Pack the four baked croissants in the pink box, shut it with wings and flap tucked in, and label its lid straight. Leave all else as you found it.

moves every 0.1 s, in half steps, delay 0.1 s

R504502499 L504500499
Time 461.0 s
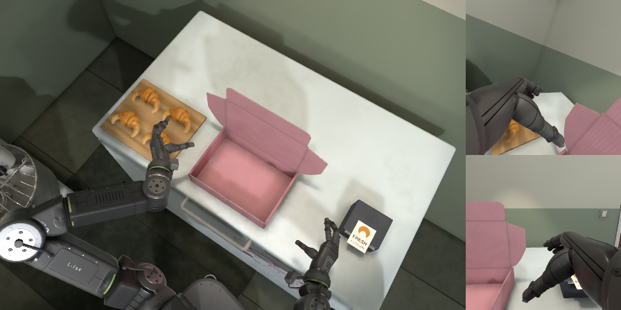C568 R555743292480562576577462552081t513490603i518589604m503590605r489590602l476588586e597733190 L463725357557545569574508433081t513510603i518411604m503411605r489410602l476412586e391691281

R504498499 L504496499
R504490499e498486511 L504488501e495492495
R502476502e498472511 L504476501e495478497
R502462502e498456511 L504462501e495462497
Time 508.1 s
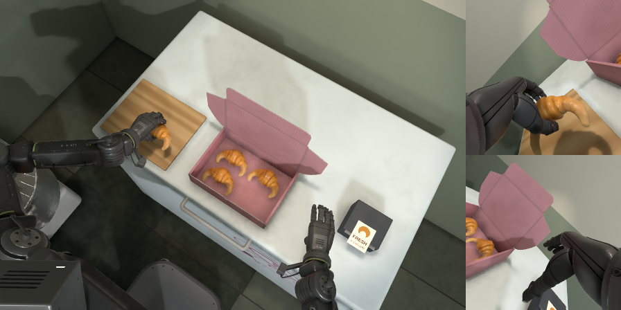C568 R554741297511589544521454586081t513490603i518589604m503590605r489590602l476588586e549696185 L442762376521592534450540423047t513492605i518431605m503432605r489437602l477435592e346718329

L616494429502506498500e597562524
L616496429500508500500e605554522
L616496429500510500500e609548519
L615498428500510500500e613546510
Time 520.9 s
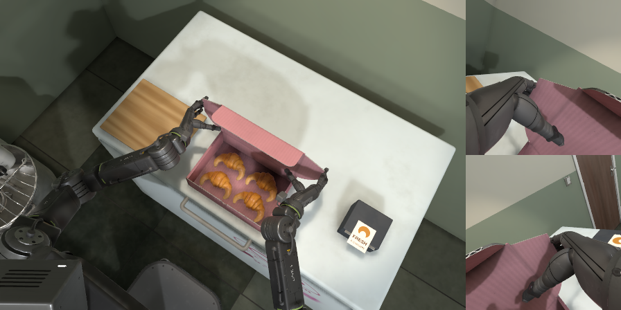C568 R552741336495534594600500506081t513489603i515601598m503590605r489592601l477588585e534745220 L485741380588535532534500406081t513509604i515400599m503412605r489409601l477416588e386750323

R437500491500488500500i503482507 L517502439500512500500i502522508
R443502494500478500500i501491503 L517502447500522500500i501513504r500501500
R447504499500466500500i500497501 L520502451500534500500
R445502502500456500500i500501500e526472478 L522502452500544500500i501504501
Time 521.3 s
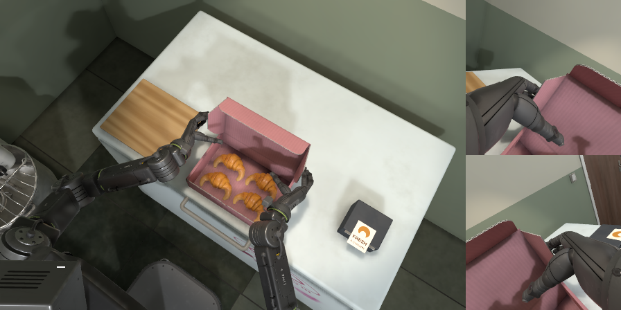C568 R541741334489534593599500512081t513489603i519582607m503590605r489590602l477588585e533747219 L487741370590534527528500404081t513509604i518419607m503412605r490413603l477416588e385752321

R452502498500454500500t500507501i499501500m500497500r500497500l500498501e533462474 L517502455500546500500t500495501i500498500m500503500r500502500l500503501
R496498474500462500500t500506501i499502499m500495500r500495500l500497502e543446454 L479498486500538500500t500493501i499495499m500505500r500505500
R548498448500470500500t500507501i499502499m500495500r500495500e550428430 L434496525500530500500i499495498m500505500r500505500
R587494430500476500500m500495500r500495500e554408412 L401494553500524500500t500499500i500499499m500501500r500504500
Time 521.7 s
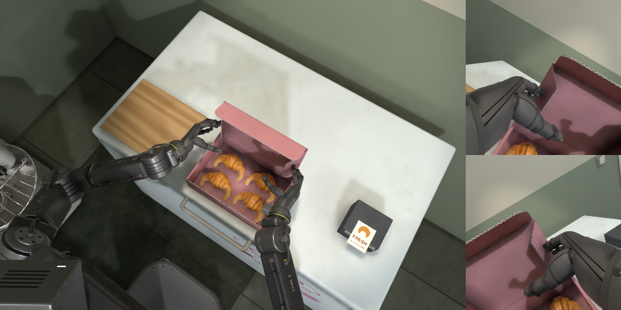C568 R535742332465534587593500537078t513495604i518585605m503586605r490586602l477586587e538741214 L488742363594535502502500400075t513503605i518415606m503416605r490416602l478421590e378748324

R597492427500478498500t500505500m500493500r500493500l500497502 L393492561500522500500t500494501i500503501m500501500r500504500l499499500
R590490443500476492500t500509500m500489500r500489500l500494503 L411490561507524503500t500491501i500506502m500502500
R577488467502474483500t500501500i500502499m500499500r500497500l500495502 L437488559515526503500r500502500
R558486491507474474500t500506500i500497500m500499500r500498500l500495502 L470486552526526505500t500501499i500503499m500504500r500504500l500505502
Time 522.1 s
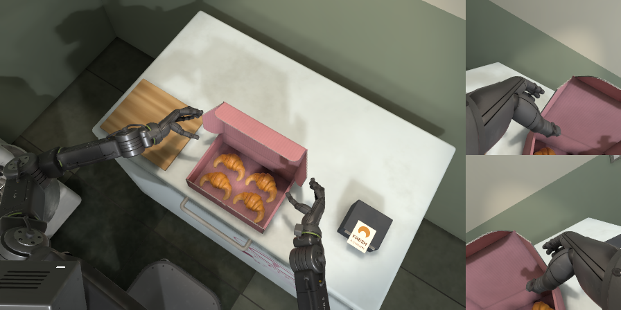C568 R550741321454535581586498550064t513503605i517584606m503576605r490576602l477581589e546726200 L472741372593535490488502401065t513496606i518418606m503418605r490421602l477421590e359735329

R541486511509474467500t500504500i500499499m500496500r500496500l500499501 L495486542534526505500t500498499i500506499m500509500r500505500l500504502
R528486525508474463500i501496499m500495500l500495502 L511486532539526508500t500501499i500507499m500505500r500505500l500505501
R521486530508472461500t500502500i501497498m500495500r500496500l500494501 L521486528539528508500t500498499i500507499m500505500r500505500l500503500
R518486535504472464500i500496498m500497500 L527486529535530511500t500497500i500503500m500504500
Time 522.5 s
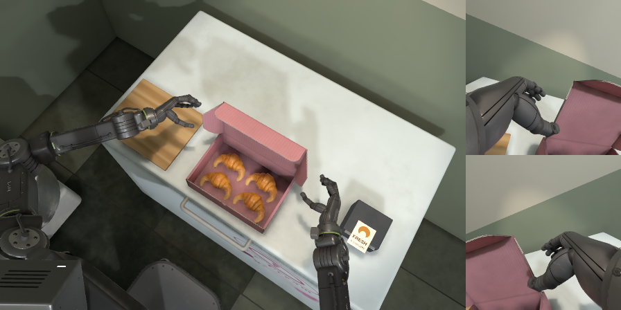C568 R557739323448541575575480563056t513507605i517577607m503573605r490573602l477575592e551713202 L471739380589541482472520406057t513495605i518426606m503425605r490426602l477428592e357723334

R517488539499470466500t500499500i500497499m500499500 L530488532532530514500t500499500i500499500m500501500
R520488543491468469500t500506500i500502500m500498500 L531488538527532519500t500493500i500502500m500502500
R522490546485466469500t500501500i500498500m500499500 L529490541522532526500t500499500i500501500m500501500l499497499
R522490546481466469500t500501500 L528488545519532531500t500495500i500503500m500503500
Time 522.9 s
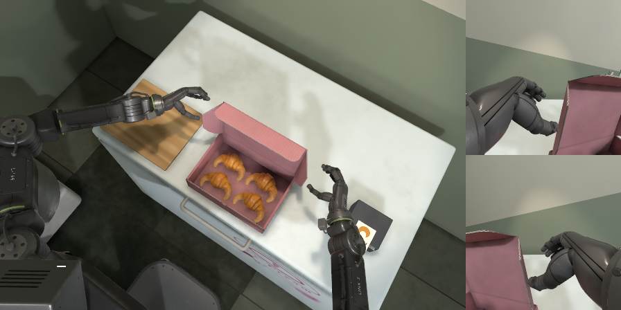C568 R560737330444551565557467575051t513509605i518575605m503571605r490571602l477570593e553701214 L477738385582551474453533418049t513491605i517429605m503428605r490429602l478430593e365706343

R522490544479470472500t500505500i500494500m500498500 L527490541519530531500t500502500i500501500m500501500
R513492530485478481500t500499500i500497500m499500500 L519490529513522524500
R505494515492490490500m500501500
Rm500501500
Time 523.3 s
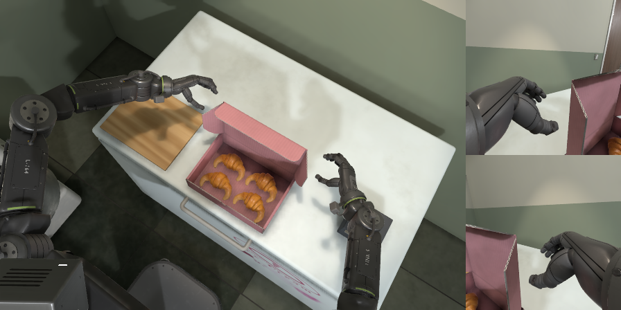C568 R564737337443565551540468586046t513511605i518570605m503570605r490571602l477570593e551691231 L481737391569565468437532430048t513491605i517430605m503430605r490429602l478430593e382687347

hold
hold
hold
hold
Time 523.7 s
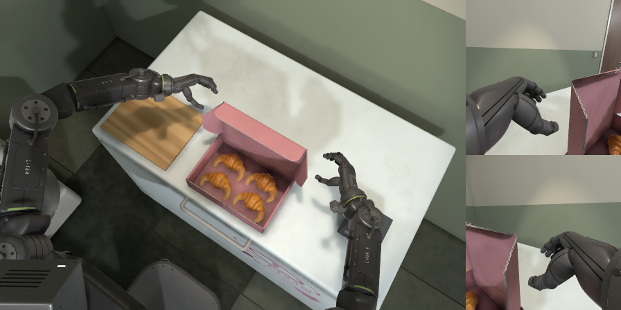C568 R564736337444566549538468587050t513509605i518570605m503571605r490571602l477571593e551690232 L481736392567567467435532431049t513492605i517430605m503430605r490429602l478430593e384686347

L500500498
R500500498 L499500496
L499500496
hold
hold
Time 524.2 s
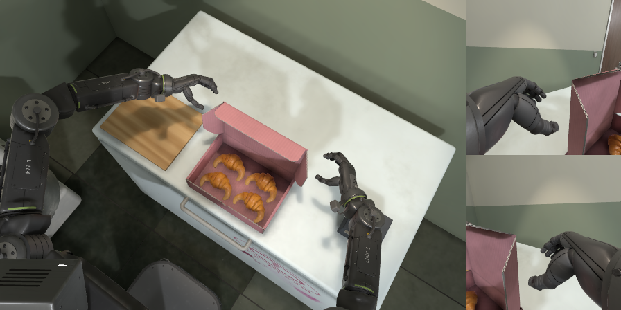C568 R564737337444566549538468587050t513508605i518570605m503571605r490571602l477571593e551690232 L481737392567567467435531431049t513492605i517430605m503430605r490429602l478430593e384686347

hold
R476498503500498500500 L510498481
R457498508498498500500 L522498462500498500500
R441498513498498502500 L532496450498498500500
R441498513498498502500 L534498448
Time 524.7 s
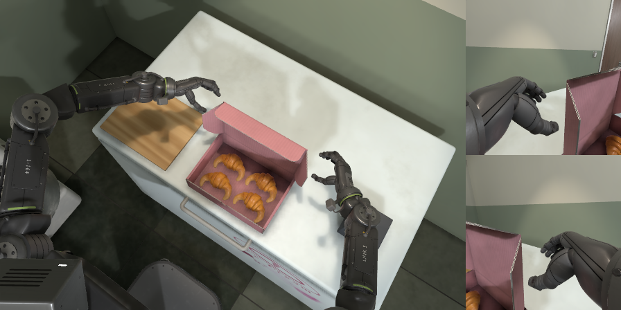C568 R560737338443567548538469587050t513508605i518570605m503571605r490571602l477571593e551690232 L484737388567567468435531430049t513492605i517430605m503430605r490429602l478430593e384686347

R447498512 L532498452
R453500510 L527500457
R457500499503500497500 L520500459502500500500
R458504487507500494500 L507504457505500497500
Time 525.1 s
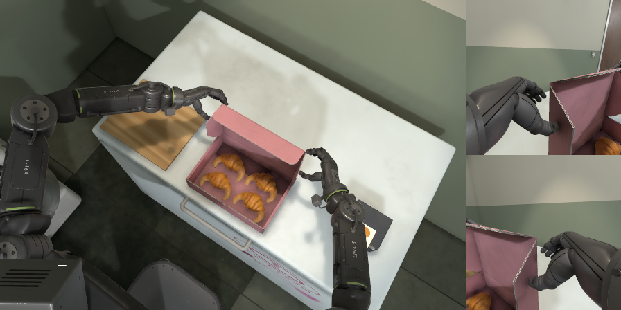C568 R552737340442566547537470588050t512508605i518570605m503571605r490571602l477571593e551689232 L489737381567567467436531430050t512492605i517430605m503430605r490429602l478430593e384687347

R461508472512500491500 L494508452513500493500
R463512461516500488500 L481512449516500490500
R465516454518500488500 L472516449520500487500
R467520452520498487500t502500500 L468520450520500487500
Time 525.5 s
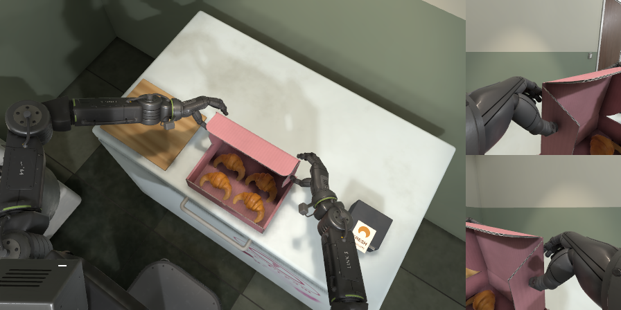C568 R545738336446566552535462585050t512508605i518570605m503571605r490571602l477571593e553693226 L488738373569566472437538432050t512492604i517430605m503430605r490429602l478430593e378694347

R469524454520498487500 L469524454522500487500t502500500
R472528455519500485500 L470528455522500487500
R474532457519500485500 L472532457522500487500t502500500
R474532459520500487500 L473534459520498487500
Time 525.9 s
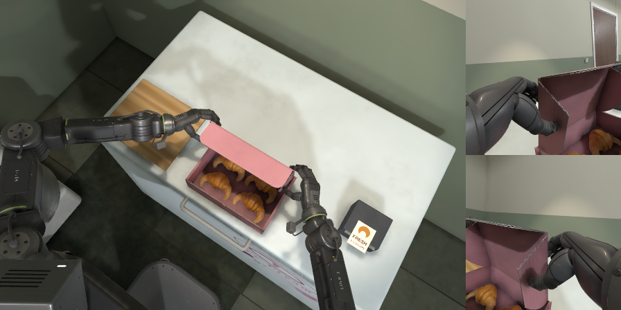C568 R541742330450564558532451581050t512508605i518571605m503571605r490571602l477571593e553705214 L484742366574565480440549437050t512492604i517429605m503430605r490429602l478430593e367711342

R483524471514500491500 L481524471514498491500
R490512484 L488514484
Rt502499499
hold
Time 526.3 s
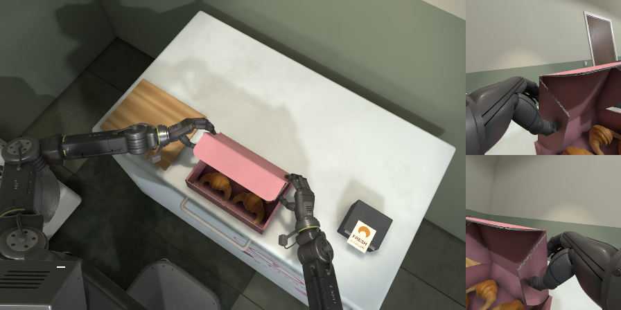C568 R538746325455562564528442576050t513508605i518571605m503571605r490571602l477571593e551715207 L481746362577562487443558442050t513492604i518429605m503430605r490429602l478430593e362724336

Ri500498500
R495502497 L499502494
R489514486507500496500t501500501 L493514485507500494500
R482530475514500491500 L486530472516500490500
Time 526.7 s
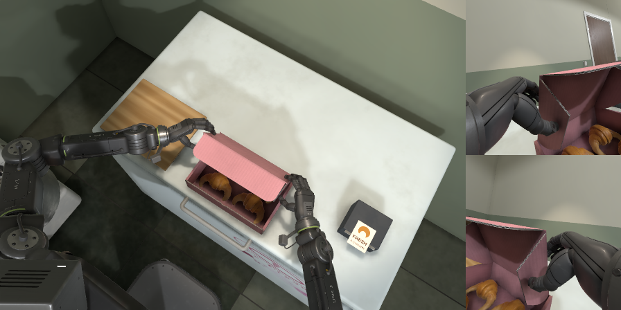C568 R538746325455562564528442576051t513507604i518571605m503571605r490571602l477571593e551715207 L481746362577562486443558442050t513492604i518429605m503430605r490429602l478430593e362725336

R479542468519500485500 L479542468522502489500
R480548465520496479500 L477548468526504490500
R485550469517490474500 L478550474530510497500
R490552472511486467500t500501500 L481552478536514504500
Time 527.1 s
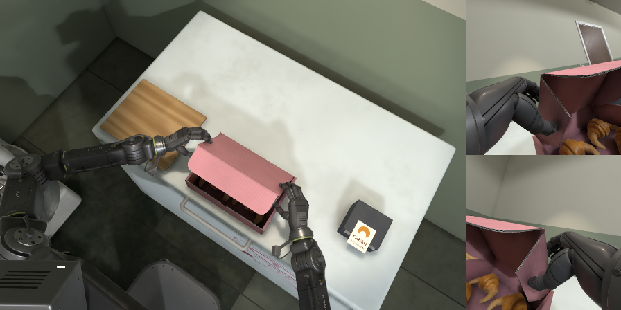C568 R535753320459559570522432570051t513508605i518571605m503571605r490571602l477571593e547725202 L477753357581559493446568451050t513492604i518429605m503430605r490429602l478430593e359735328

R491550477508484461500 L482550483539518510500
R494546481505484460500 L485546487537516510500
R495532487504488471500 L488532492526512509500t499500500
R498516492501494485500t499500500i500498500 Lt499500500i501502499
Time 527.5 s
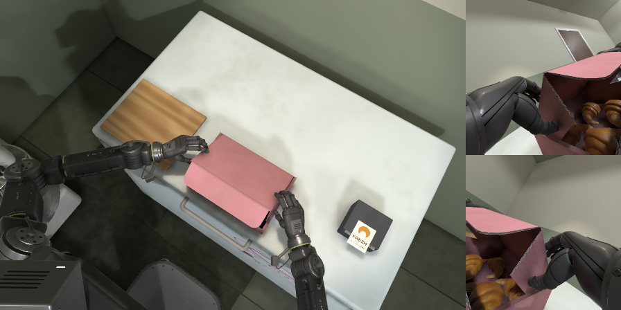C568 R534762316467563570499426567050t513508605i518571605m503571605r490571602l477571593e545728201 L474762354577563499439574472050t514492604i518429605m503430605r490429602l478430593e358738326

L497504497
hold
Li500502500
hold
Li499502501
L498498498
R498498498 L498496498
hold
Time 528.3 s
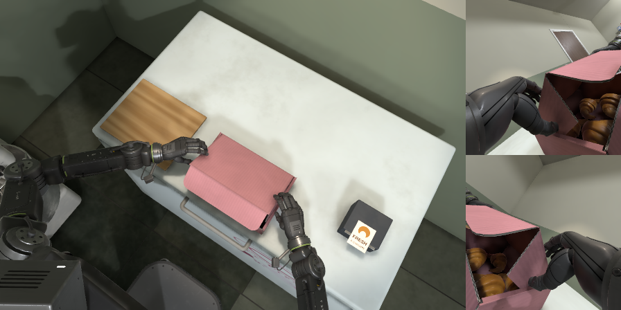C568 R534763316468565569496426567050t512508605i518571605m503571605r490571602l477571593e545727201 L474763354576565500437574476050t513492604i518429605m503430605r490429602l477430593e357738326

Ri499497500
hold
hold
R501502506502502502500 L480482494500496500500
R505506513503504505500i500498500 L462464486498490500500
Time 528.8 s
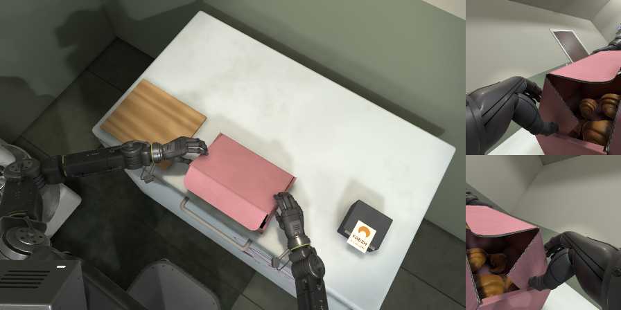C568 R534763316468565569496426567050t512508605i517570605m503571605r490571602l477571593e545727201 L474763354576565500437574476050t513492604i517430606m503430605r490429602l477430593e357737326

R506508519506506507500 L445448463497484503500
R506508519506506509500i500499500l500502499 L440444440497480503500i500499500
R506508519506506507500i501500500 L440444421497478503500
R506510519504506507500 L452448414494476501500e442504441
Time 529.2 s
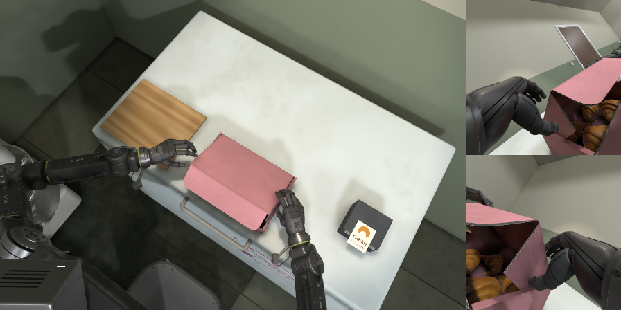C568 R535764319467561572501424565049t512508605i517569605m503571605r490571602l478571593e544731203 L465754348575566506439573469050t513492604i517430606m503430605r490429602l477430593e348735321

R506510517503504505500 L492458410494476501500e485528458
R505512511i500500501 L539472407494478501500e537562473
R503514505 L581486413496480501500e590598480
R500514502 L605496418496484501500
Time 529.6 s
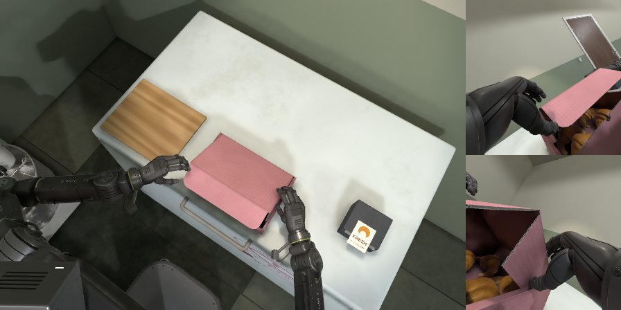C568 R536766322467559574504423563050t512508604i518571606m503571605r490571602l478570593e543734206 L465748333573567514443571458050t513492604i517430606m503430605r490429602l477430593e343739313

Rt501500500i500499500 L616502421496486501500
L618504423497486503500
R498506500t500497500 L619504425497486503500e660580444
Ri499497499 L617502427497486503500e655562439
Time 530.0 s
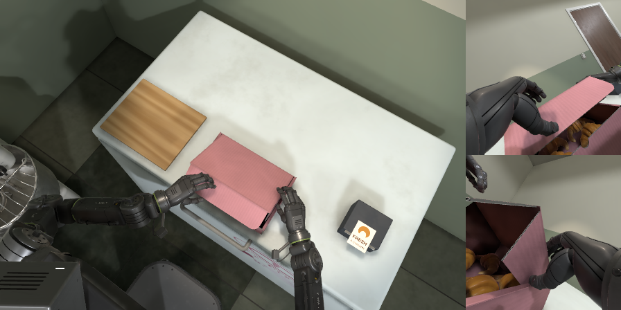C568 R536767322467559574505423563049t513510604i518573606m503571605r490571602l478570593e542734207 L484748320570568520447569451050t513492604i517430606m503430605r490429602l477430593e366758307

Rt499496500i499496499 L607506446495488503500e636538449
Rt499495500i499495499m500499500 L594514469493492506500
L575520498490496508500
Rt498494500i499494500 L557524518490498508500
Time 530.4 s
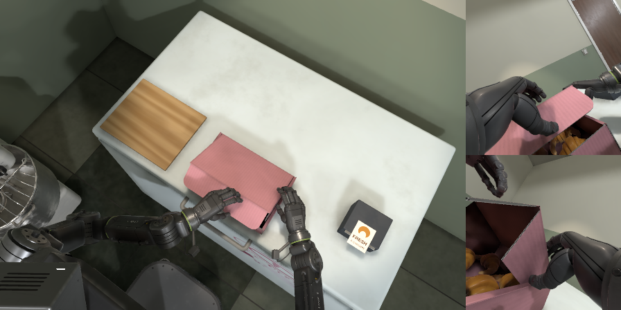C568 R537767322467559574505423563049t514511604i518573605m503572605r490571602l478571593e542734207 L503750311567571522448566445050t513492604i517430606m503430605r490429602l477430593e391766298

L539524528488500511500
Rt498493500 L526522533486500511500
Rt498492500i500495500 L519520533486500511500t500499500
L515518530486500511500t500498500
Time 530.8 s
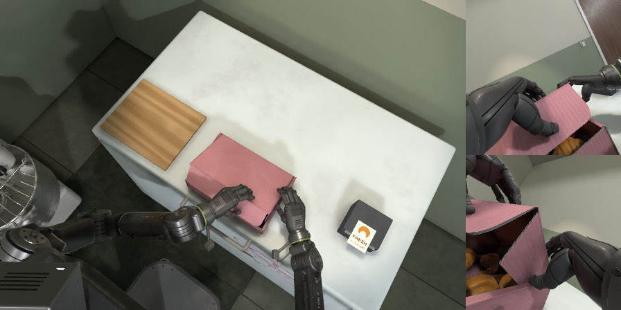C568 R536767322467559574505423564048t513511604i517571605m503571605r490571602l478571593e542734207 L510754315562577517445558441052t513494604i517430606m503429605r490429602l477430593e400765299

Rt498491500 L510520525487500513500
L504518520487500513500t499497500
Rt497490500 L501514514t499496500
hold
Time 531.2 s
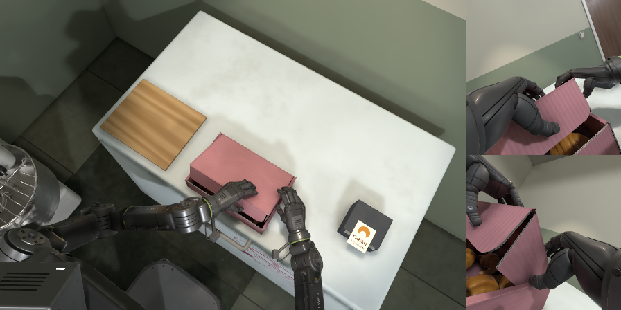C568 R537767322467559574505423564046t513511604i517568605m503571605r490571602l478571593e542734207 L512758319556582511441549436052t514494604i517430606m503429605r490429602l477429593e403763303

Rt497489500i500499501l499502499 Lt497495500
hold
Rt497488499i500500501 Lt497494500
Rt497487499i500501500 Lt496494500
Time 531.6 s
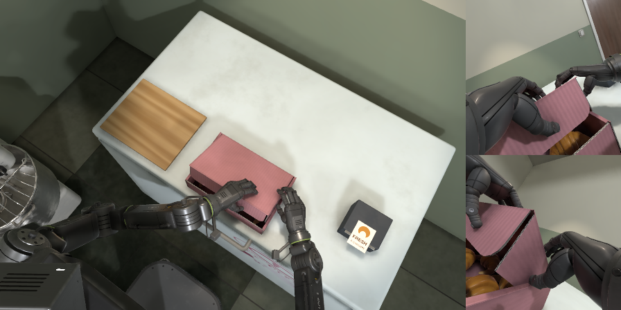C568 R537767322467559574505423563046t513511605i517568606m503571605r490571602l478571593e542734207 L512758319555583510440548436052t514494605i517429606m504429605r490429602l477429593e403763303

Ri500501499
Rt497487499i500501499
Rt497486499i500502500 Lm500502500
hold
Rt497485499i500501500 L496508501503500497500t496495499
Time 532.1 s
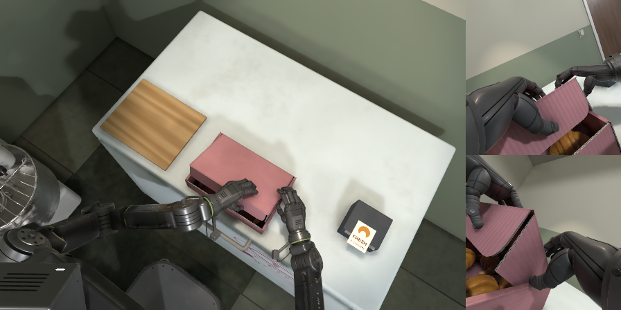C568 R537767322467559574505423563047t513510604i517570605m503571605r490571602l478570593e542734207 L512758319555583510440548436051t513492605i517429606m504429605r490429602l477429593e403763303

L493518497509500494500m499502500
L492528493514500491500i501500499
Rt497484499 L492532493516500490500r499501500l500498499e473514479
R506498501t497484498 L492534493516500490500e472514477
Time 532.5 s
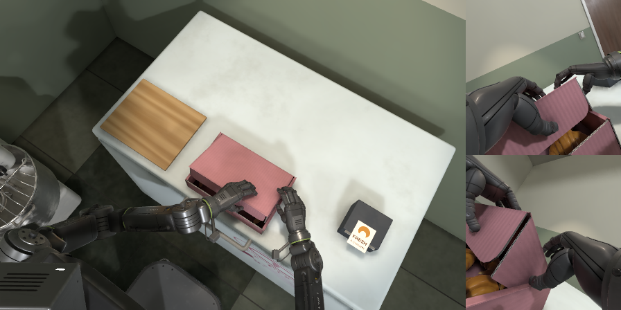C568 R536767322467559574505423563048t513510605i517571605m503571605r490571602l478571593e542734207 L511760319557581512441551437050t512492604i518429605m503429605r490429602l477429593e401764301

R520486498m500499500 L490534494516500490500l500501500e474514475
R542474487500502500500t499499500i500494500m500494500r500494500l499499499 L490526494505500495500t497499500i499498500m500499500r500498500l499496499e482508483
R560466466500506498500t499507500i500488500m500488500r500488500l499493499 L492514493487500505500t498497500i499500501m500502500r500500501l499496499
R560460438497514497500m500492500r500489500 L492498493473500516500t499503501i499495501m500496501r500495500l500494498
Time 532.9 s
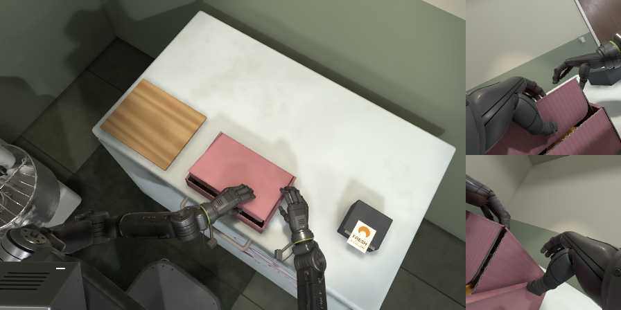C568 R540765321467559574505423564055t511501604i517569605m503569605r490570602l477570593e543733207 L511765318562576520445560443051t511492604i518429605m503428605r489428602l478430593e397766298

R549458407494526493500t501509500i500495500m500495500r500495500l500496498 L492492492466500524500t499503501i500497501m500497501r500497500l500495498
R537458387494536489500t501509500i500498500m500498500r500498500l500500499 L492490492469500527500t500504500i500495500m500495500r501494500l499494498
R529458379491540488500t501505499i500495499m500496499l500497500 L492494490471500527500t501504500r501497500
R534464386491542488500t500501500i500499500m500499500 L490498490477502524500t502506499i500495499m500494499r501494500l499494498
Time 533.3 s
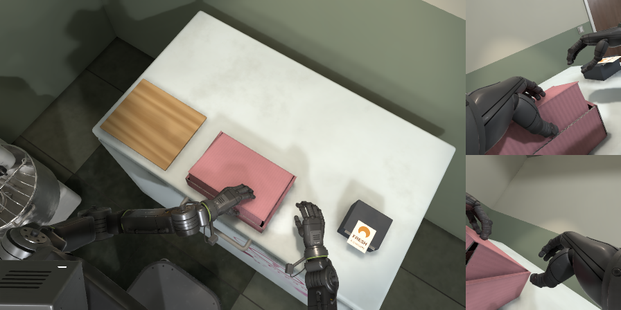C568 R550759308479562576511424565032t513515605i517559605m503560605r490560602l477564592e544726192 L509765316553585507439543434060t510496605i517424606m503423606r489422602l478426592e400764301

R546474400489542488500t500501500i500499500 L490504492480502519500t502505500i500496500l499494498
R563486416489542486500t500511498i500496499m500498499 L492512492l500496498
R579498431489542486500t500502500i500501500m500501500 L492524493
R592506443491544486500t500500501m500501500 L492536493505500495500m500502501r500501500
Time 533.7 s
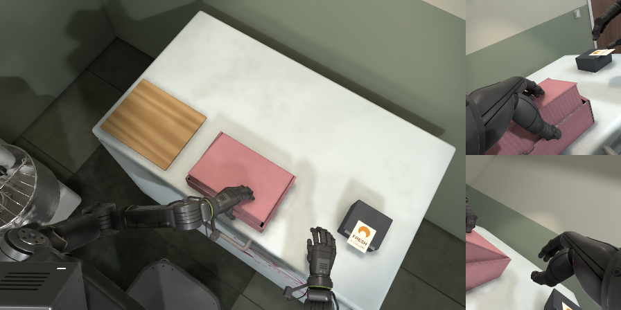C568 R557754292499566575520427565027t513518604i517557605m503558605r490559602l477561592e536725173 L508766315543590496435528430071t512502605i518419605m503416605r490416602l477420590e404763303

R602514453491544488500t500497501 L492542493514500489500m501503501r500502500
R607518458491546488500 L494542493517498484500m500504501r500503500e465516479
R608518462491546486500e465568526 L495538495517500484500e469514480
R586516471492536490500e473556528 L497532497512500487500m500504500r499503500
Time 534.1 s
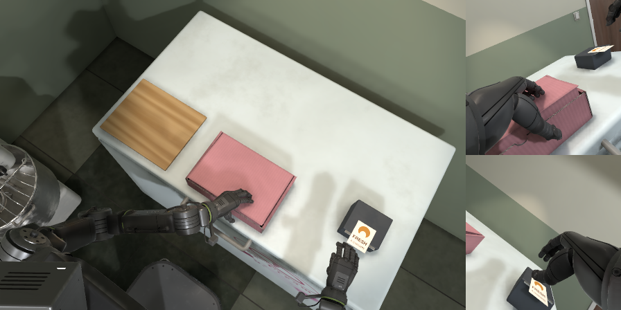C568 R576755281525570567532429563026t513520605i517558605m503559605r490559602l477561592e528734170 L507772314546589501436534431072t513502605i518419606m504416605r490416602l478421590e399765300

R549510483494522493500e486534519 L497522497508500492500m500504500r499503500
R519504494e492518512 L498512498505500495500
Re495508505 L496506499m500503500
hold
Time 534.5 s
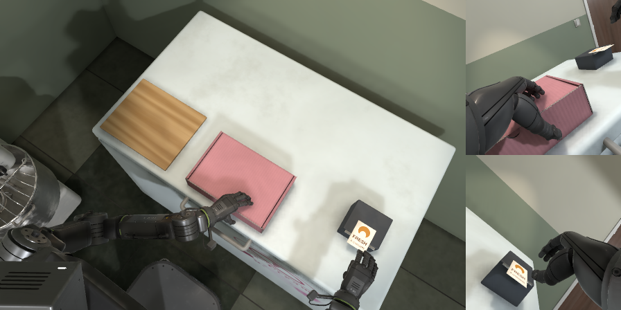C568 R587757277537571560538430560026t513520605i517558605m503559605r490559602l477561592e524741173 L507776313551586506438542433071t513502605i518419606m503419605r489418602l478421590e396766297

Lr500502501
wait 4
Lr500503500
hold
R496496501
hold
Lm499501500
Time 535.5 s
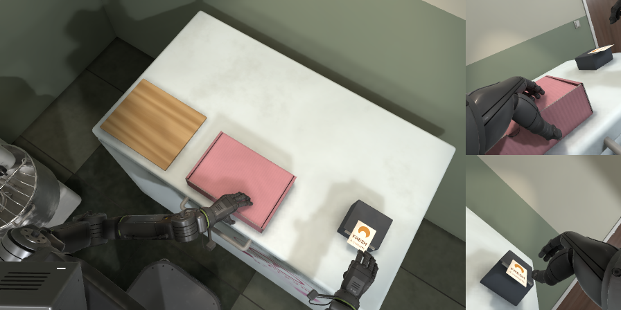C568 R588758277538571559538430560026t513520605i517558605m503559605r490559602l477561592e524741174 L507777313552585506438543434070t513502605i518419606m504420605r489419602l477421590e396766297

hold
R498506500503500497500 L498494500
R503532505512502491500 L495472503
R507562513523502485500 L490450510500502500500m500500499
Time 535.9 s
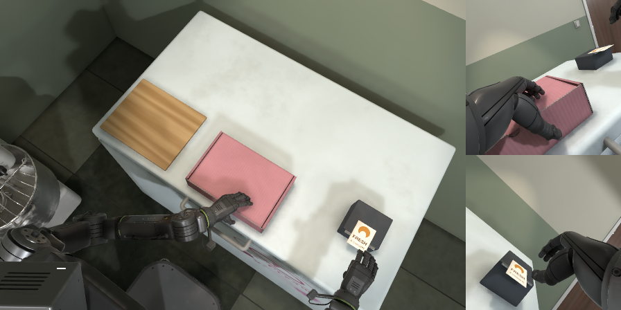C568 R588758278539570560538429559026t513520605i517558605m503559605r490559602l477561592e524742174 L507776313552585506438543434070t513502605i518419606m503420605r489420602l477421590e396766297

R508582519531502481500 L472444529501510504500m500499500r500499500
R510586525533500481500 L455454549504518507500r500498500
R511566530523500485500 L441466566505524511500
R514544536514500489500 L436474571505526511500
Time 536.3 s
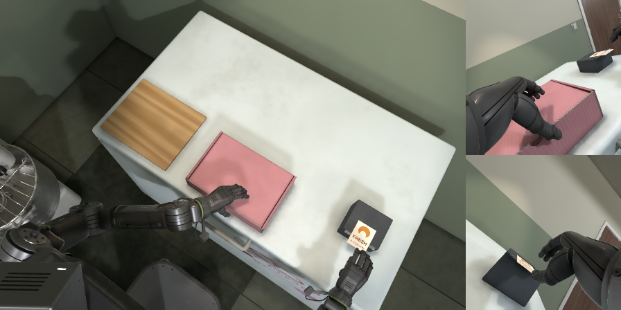C568 R590771281546554570530416545026t513520605i517558605m503559605r490559602l477561592e518752182 L503768319550586504433542439070t513502605i518419606m503420605r489420602l477421590e393763304

R520520536 L434478574505526511500
R522510534 L439480567505524511500e435432584
R515502523 L459484546504516507500
hold
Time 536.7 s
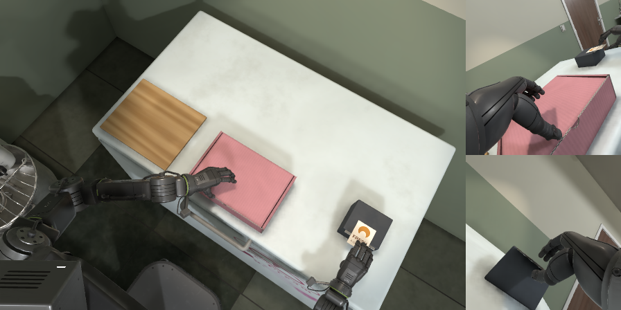C568 R594775288548550572527413542026t513520605i517558605m503559605r490559602l477561592e520755192 L492765331544590500422538451070t513502605i518419606m503420605r489419602l477420590e382754319

L493496504
Rt500504500i500497500m500497500r500496500l500497500
Rt500506500i500495500m500495500r500495500l500495500
Ri500495500r500495500l500495500
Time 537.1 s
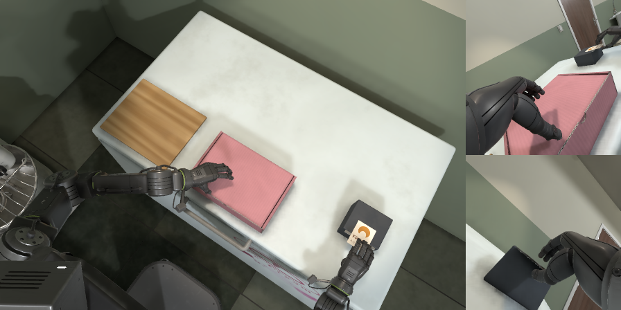C568 R594775289548550572527413542024t513521605i517557605m503558605r490558602l477560592e521755193 L491764332543590499421538452070t513502605i518419606m503420605r489419602l477420590e379750323

Rt500504500i500495500m500495500r500495500l500495500 L498500500
Rt500504500i500495500m500495500r500495500l500495500
Rt500504500i500495500m500495500r500495500l500494500
Rt500505500i500495500m500495500r500495500l500494500
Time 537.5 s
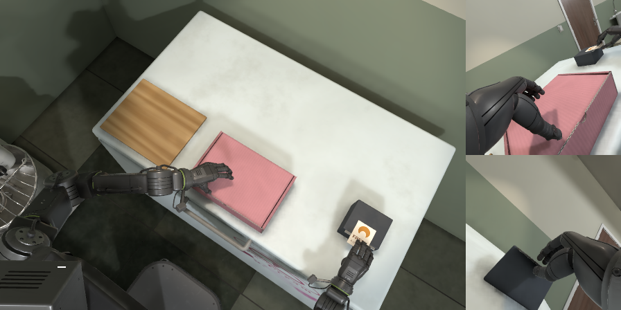C568 R594775289548550572527413542010t513528605i517550605m503551605r490551602l477552592e521755193 L491764333543590499421538452070t513502605i518419606m503420605r489419602l477420590e379750323

Rt499505500i500495500m500495500r500494500l500494500
Rt499505500i500494500m500495500r500494500l500494500
Rt500505500i500496500m500495500
Rt500504498i500497498m500499499r500495500l500496500
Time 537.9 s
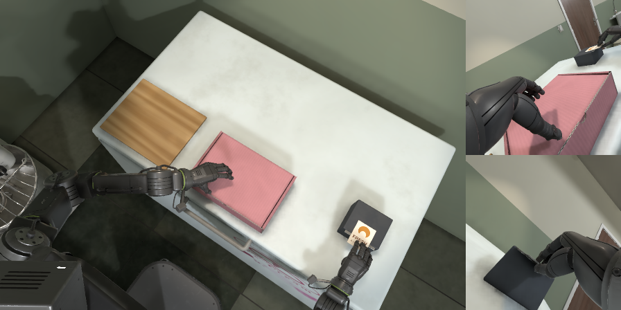C568 R594775288548550572527413542002t513532605i518546606m503546606r489544603l477545592e521755193 L491764333543590499421538452070t513502605i518419606m503420605r489419602l477420590e379750323

Rt501509496i500495497m500499498r500498499
Rt501513495i500494497m500498498r500497498
Ri500495497r501497499
R498500498i499495497r501498499 L493498504500502500500
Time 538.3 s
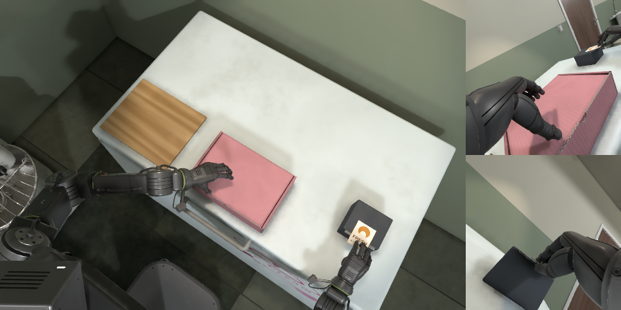C568 R594775289548550572527413542000t513533604i518544606m503545605r489543602l477542592e521755193 L491764333543590499421538452070t513502605i518419606m503420605r489419602l477420590e379750323

R497490497t501511496i499495497r501497499 L475492526501510504500
R495474495i499495497 L455486549502518508500
R492454493i500495497 L441482566505524511500
R490436490 L439480567504524509500
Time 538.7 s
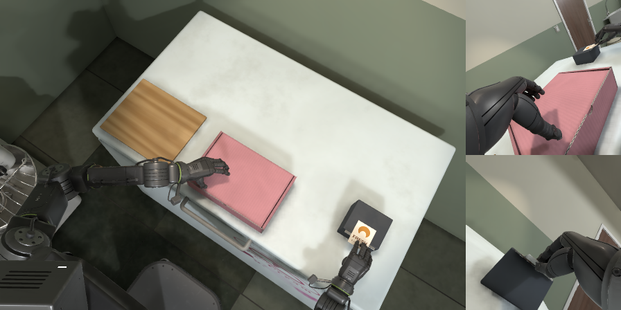C568 R594773289548550572527413542000t513534604i517543606m503545605r490542602l477542592e521755192 L486763338541591497417536458070t513502605i518419606m503420605r489419602l477420590e376746326

R489424486 L457482544503516505500
R492424490 L478490521
R496446493i499497498m501497498
hold
